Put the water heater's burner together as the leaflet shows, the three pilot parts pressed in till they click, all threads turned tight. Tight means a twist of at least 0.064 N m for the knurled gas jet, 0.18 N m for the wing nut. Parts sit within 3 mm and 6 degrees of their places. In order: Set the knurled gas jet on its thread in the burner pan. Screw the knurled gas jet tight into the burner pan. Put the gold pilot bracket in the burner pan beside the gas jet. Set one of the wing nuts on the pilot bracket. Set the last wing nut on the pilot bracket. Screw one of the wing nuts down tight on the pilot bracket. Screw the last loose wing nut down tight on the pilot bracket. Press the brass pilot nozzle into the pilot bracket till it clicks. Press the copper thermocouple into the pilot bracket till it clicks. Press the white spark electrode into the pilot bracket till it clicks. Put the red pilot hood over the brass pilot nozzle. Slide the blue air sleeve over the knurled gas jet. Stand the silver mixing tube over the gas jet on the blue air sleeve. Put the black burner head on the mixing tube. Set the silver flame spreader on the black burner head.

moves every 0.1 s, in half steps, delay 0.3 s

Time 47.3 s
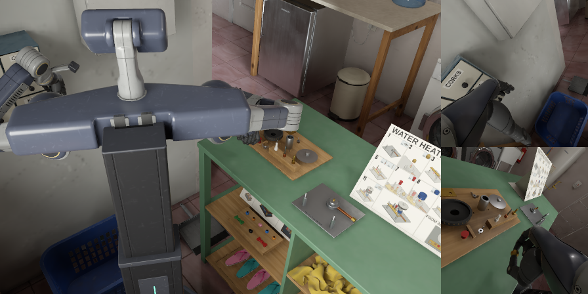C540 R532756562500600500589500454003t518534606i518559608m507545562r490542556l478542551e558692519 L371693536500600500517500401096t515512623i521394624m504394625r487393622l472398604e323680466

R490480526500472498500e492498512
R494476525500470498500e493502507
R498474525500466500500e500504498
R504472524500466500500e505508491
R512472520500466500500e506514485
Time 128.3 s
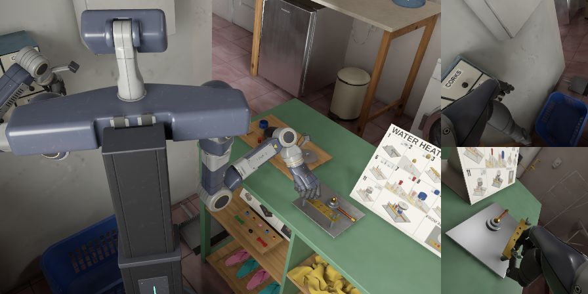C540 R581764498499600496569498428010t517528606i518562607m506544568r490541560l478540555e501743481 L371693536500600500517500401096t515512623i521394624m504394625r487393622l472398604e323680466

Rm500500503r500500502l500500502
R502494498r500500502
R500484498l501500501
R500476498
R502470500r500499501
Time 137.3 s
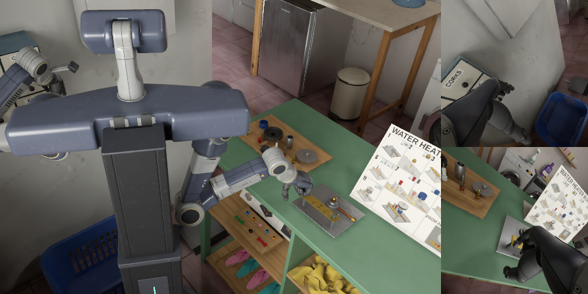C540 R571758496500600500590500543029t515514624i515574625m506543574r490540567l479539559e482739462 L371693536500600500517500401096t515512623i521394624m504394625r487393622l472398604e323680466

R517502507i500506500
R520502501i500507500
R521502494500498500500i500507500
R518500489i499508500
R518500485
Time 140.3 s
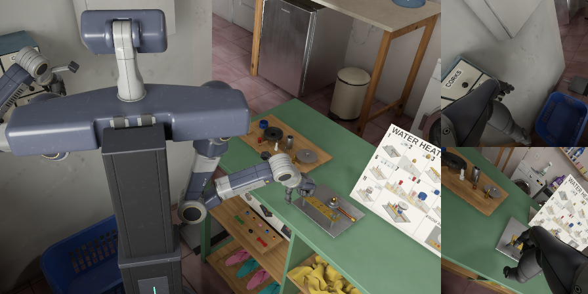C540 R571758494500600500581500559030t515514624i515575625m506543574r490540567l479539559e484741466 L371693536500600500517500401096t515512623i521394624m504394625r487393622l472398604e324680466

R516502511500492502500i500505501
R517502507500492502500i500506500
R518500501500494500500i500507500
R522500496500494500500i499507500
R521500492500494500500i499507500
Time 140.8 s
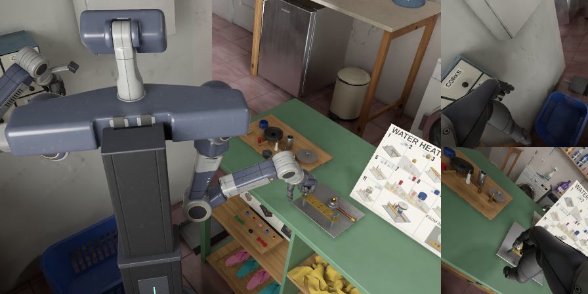C540 R574758497499600500576500565030t515515624i516575626m506543574r490540567l479539559e489742470 L371693536500600500517500401096t515512623i521394624m504394625r487393622l472398604e323680466

R520502486500494500500
R517500483500494500500i499505500
R513500480500494500500i498503500
R509500478500494500500
R505502479500494500500i499498500
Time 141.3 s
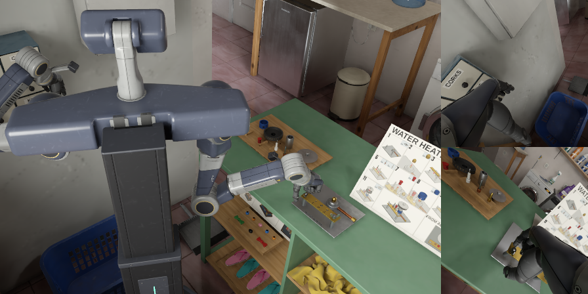C540 R578759496499600500572500570033t515515624i516582626m506543574r490540567l479539559e496743477 L371693536500600500517500401096t515512623i521394624m504394625r487393622l472398604e323680466

R498500478500494500500i499496499
R493500481500494500500
R491500483500494500500i500494499
R487500486500492500500i500494500
R484500490500492500500i501493500
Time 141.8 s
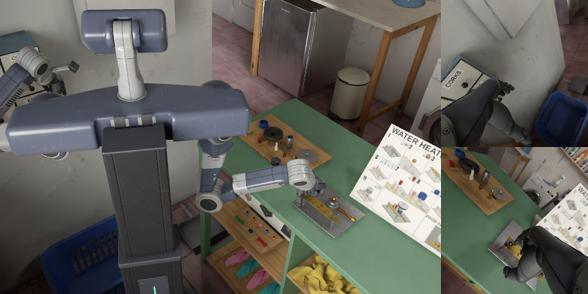C540 R579759491500600500567500574035t515514624i514584625m506543574r490540567l479539559e498743480 L372693536500600500517500401096t515512623i521394624m504394625r487393622l472398604e324680466

R483500495500494500500i501492500
R484500499500494500500i501491500
R485500505500492502500i502492500
R486500511500492502500
R490500514500492500500
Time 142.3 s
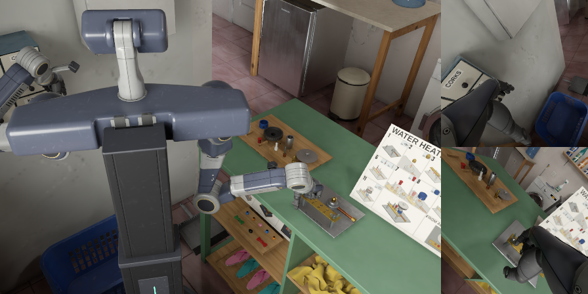C540 R575759489500600500563500578032t515514624i514579625m506543574r490540567l479539559e496743478 L372693536500600500517500401096t515512623i521394624m504394625r487393622l472398604e324680466

R497500517500492500500
R501500518500492500500i501502501
R505500515500492500500i501504501
R511500514500492500500i500505501
R514502512500492500500i500506501
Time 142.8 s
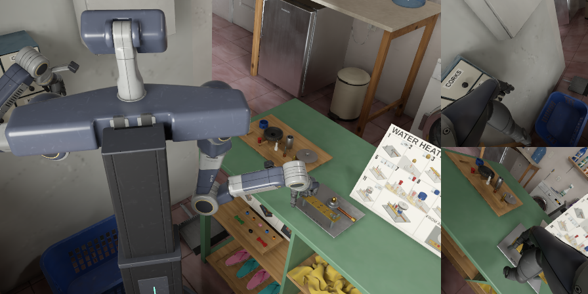C540 R573759493500600500557500582029t515514624i515573625m506543574r490540567l479539559e495743477 L371693536500600500517500401096t515512623i521394624m504394625r487393622l472398604e323680466

R518502509502492500500i500507500
R521500505502492500500i500508500
R522500498500494500500i499507500
R521500492500494500500i499506500
R518500489500494500500i498505500
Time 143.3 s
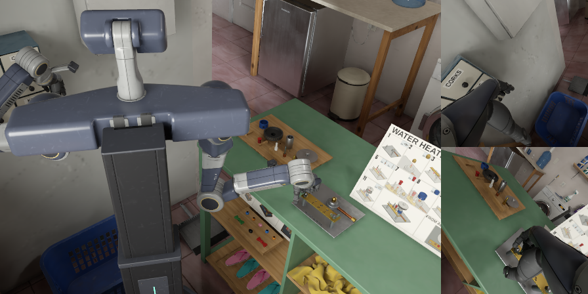C540 R576759496500600501550499586031t515515624i516577626m506543574r490540567l479539559e501743482 L371693536500600500517500401096t515512623i521394624m504394625r487393622l472398604e323680466

R516500487500496500500
hold
R503500493500500500500i499499500
hold
Ri500495499
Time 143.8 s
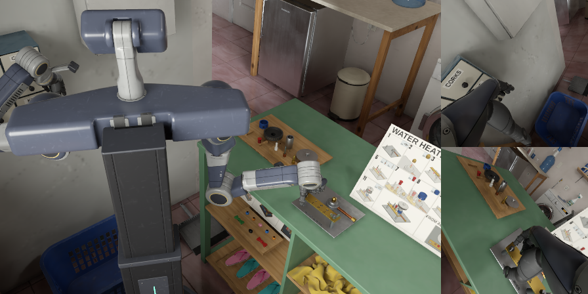C540 R580759494500600501546500589035t515514624i515585626m506543574r490540567l479539559e507743486 L371693536500600500517500401096t515512623i521394624m504394625r487393622l472398604e323680466

Ri500494499
Ri500493499
Ri500492500
Ri500491500
Ri500491500
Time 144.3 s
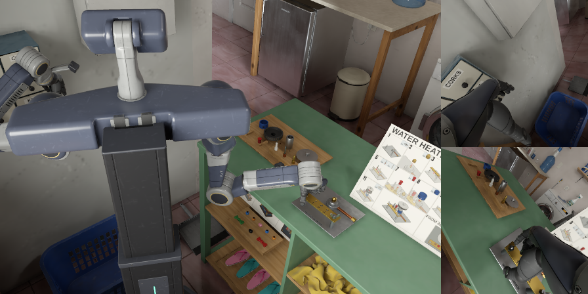C540 R580759494500600500546500589035t515514624i515584625m506543574r490540567l479539559e507743486 L372693536500600500517500401096t515512623i521394624m504394625r487393622l472398604e323680466

Ri500491500
R499500496i501491500
Ri501491500
hold
R500500498t499508500i500499500
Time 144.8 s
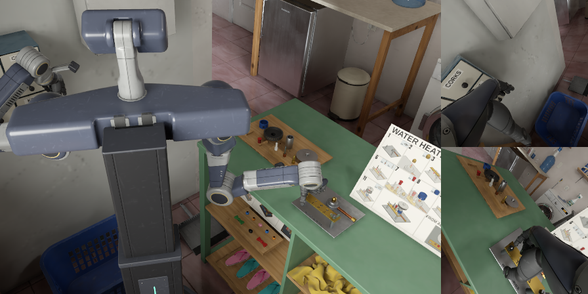C540 R581759494500600500546500589033t515514624i514580625m506543574r490540567l479539559e507743486 L372693536500600500517500401096t515512623i521394624m504394625r487393622l472398604e323680466

R501500504t500511500i500501500
R503502508t500511500
R504502510t500511500
R502500510500502500500t500500499i500496500r500500499
R502500510t500503499i501490499m500500498r500500497l500500498
R503500508t500503500i500493500m500500501r500500499l500500501
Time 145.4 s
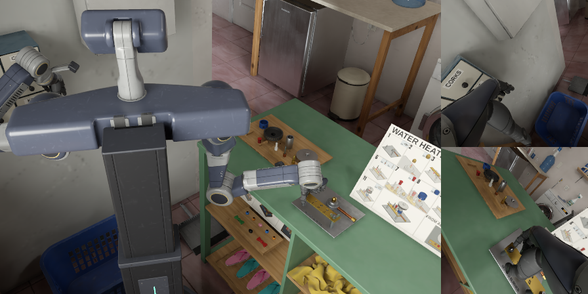C540 R581759495500600500546500589022t515525625i515580626m506543574r490540567l479539559e507743486 L371693536500600500517500401096t515512623i521394624m504394625r487393622l472398604e323680466

R503500506t500502501i500488500m500500501r500500501l500500501
R503500504t500502500i500490500
R501500504t500499500i500497500r500500501
R500500502t500507499i500497499m500500499r500500499l500500499
Rt500502500i500497500m499500500r500501500l501500500
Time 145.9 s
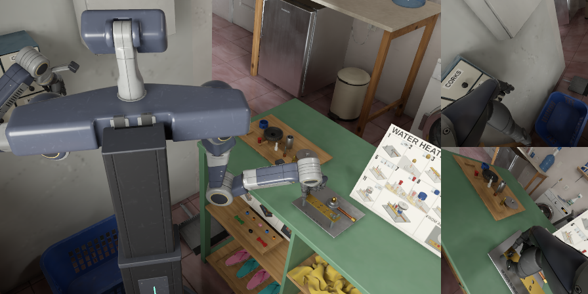C540 R581759498500600500547500588012t515529625i515568626m507543574r490540566l479539560e507743486 L371693536500600500517500401096t515512623i521394624m504394625r487393622l472398604e323680466

R502500498500516500500i500496499m500500499r500500499l500500499
R502500498500546500500t500504498i501492498m500500497r500500498l500500498
R500500498500568500500t500501500i500499500m500501500r499500500l500500501
R500498498500574500500t500504499i500497499m500500499r500500499l500500499
R500498498500574500500t501505499i500496499m500500497r500500497l500501498
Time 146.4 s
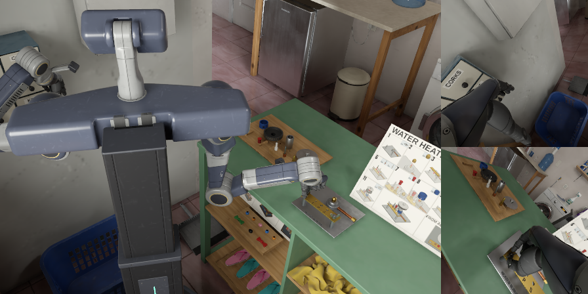C540 R582759499500600500551500586005t515532624i516562625m506543574r490540566l479539559e505743485 L372693536500600500517500401096t515512623i521394624m504394625r487393622l472398604e323680466

R502500498500574500500m500500497r500500497l501500497
R502500498500574500500m500500497r500500497l501501497
R502500498500574498500t502502500i500498500m500500497r500500497
R501500496500576498500t502501500r500501498l500501498
R499500496500576500500t502502500
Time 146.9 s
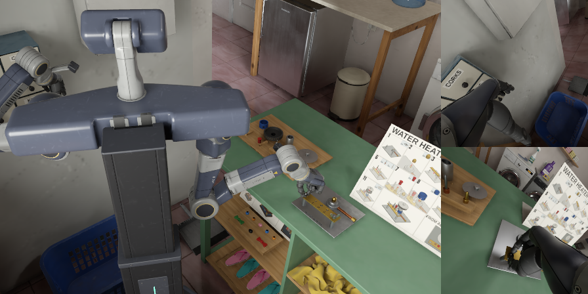C540 R581759499499600500596501529002t514535623i516560625m506544570r490540562l479540556e492743470 L371693536500600500517500401096t515512623i521394624m504394625r487393622l472398604e323680466

R501500496500576500500i500497499
R501500494500576500500
R499500494500574502500m500500501l500500501
R499500494498574502500t505502500i499499500r500500501
R497500494498560500500m500500502r500500502l500499502
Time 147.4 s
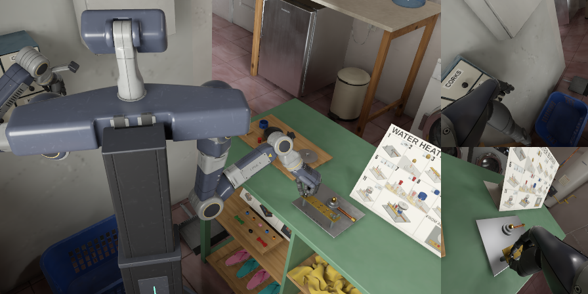C540 R582759499500600500592500461004t510533624i516560625m506544567r490541560l479541554e497743475 L372693536500600500517500401096t515512623i521394624m504394625r487393622l472398604e323680466

R497500494500530500500t507501500i499500500m500500502
Rm500500502r500500502l501499502
Rm500500502
Rm500500502r500500502
R500498498500500500500t508501501l500500501
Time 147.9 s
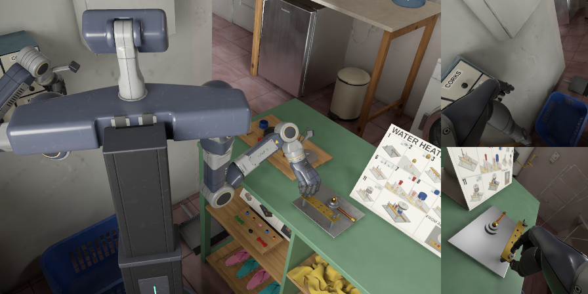C540 R582759499501600500565500424004t507533624i517560625m507544569r490541562l478540556e503743485 L372693537500600500517500401096t515512623i521394624m504394625r487393622l472398604e324680466

hold
Ri498501500m500500501
hold
R500500498500500500500
hold
hold
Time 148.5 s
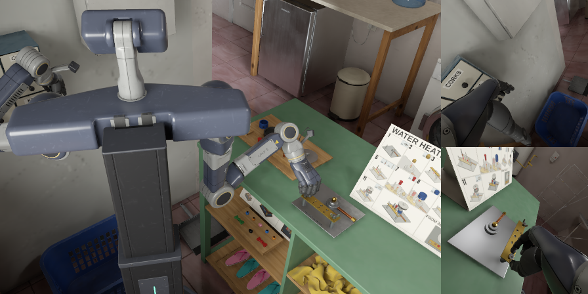C540 R582759499501600500565500424005t507532624i517560625m507544572r490541564l479539558e503743485 L372693536500600500517500401096t515512623i521394624m504394625r487393622l472398604e323680466

hold
R497500496500474502500
R497500492499442504500t508499500i499502500m500500501r500500501l500500501
R497500492500430502500t507497500i499504500
R497498494500432500500t504496500i499505500m500500502r500500502l500500501
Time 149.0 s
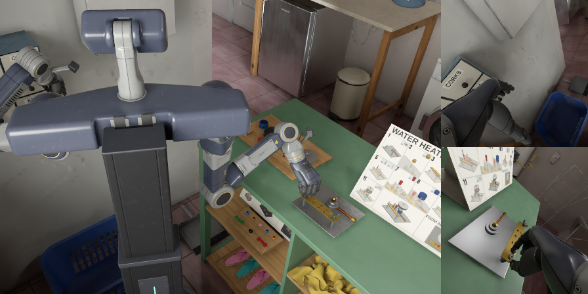C540 R582759499501600500572500430005t508532624i516560625m507544572r490541564l479539558e501743482 L372693536500600500517500401096t515512623i521394624m504394625r487393622l472398604e323680466

R499484496500458500500t502487501i499514501
R503472495502484500500t500484500i499521500
R515468479
R529468457500498500500t500493500i500507500
R541478432500496500500i500499500
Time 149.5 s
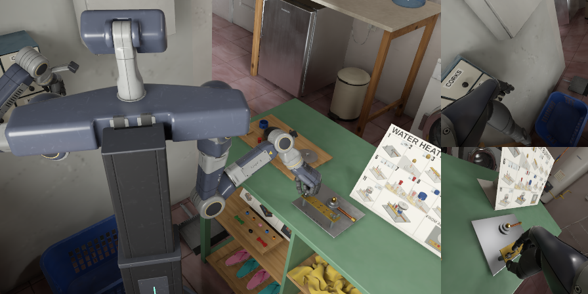C540 R581756498499600500595501469022t515521625i515574626m507544574r490541566l478539559e496743474 L371693536500600500517500401096t515512623i521394624m504394625r487393622l472398604e323680466

R549490419500496500500
R546500421500496500500i500498500
R540504435
R529508453
R519508468
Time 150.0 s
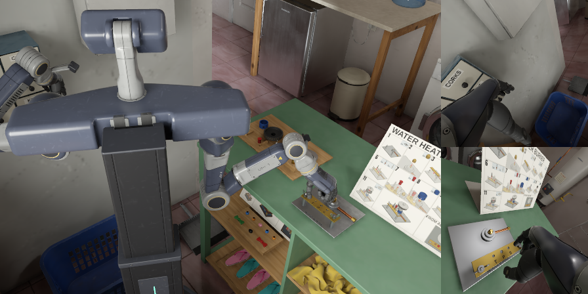C540 R592751481499600501596501472032t515514625i515580625m507544575r490541566l478539559e503743484 L371693536500600500517500401096t515512623i521394624m504394625r487393622l472398604e323680466

R510504484
R503502493
hold
hold
R497500507
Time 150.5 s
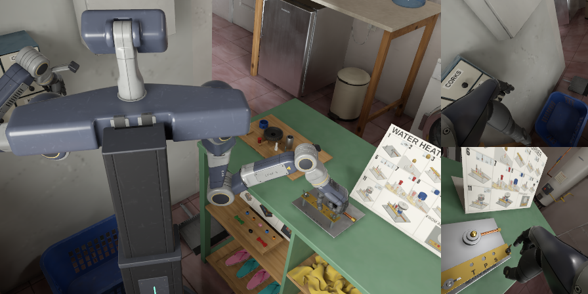C540 R597753474499600500596501472032t515514625i515579625m507544575r490541566l478539559e507743486 L371693536500600500517500401096t515512623i521394624m504394625r487393622l472398604e323680466

R495502517
R493504519
R495508517
R497514509500498500500
R500518500
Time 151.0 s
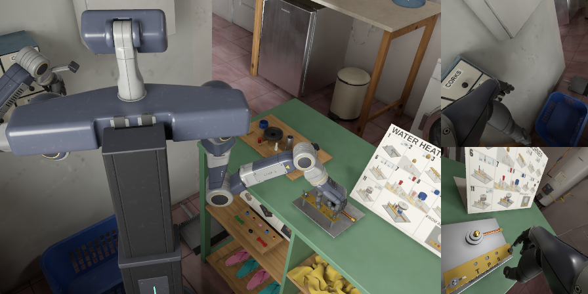C540 R596753477499600500596501472032t515514625i515579625m507544575r490541566l478539559e505743485 L371693536500600500517500401096t515512623i521394624m504394625r487393622l472398604e323680466

R502516498
R502512498
R505506493
R508502488
R510500484500498500500
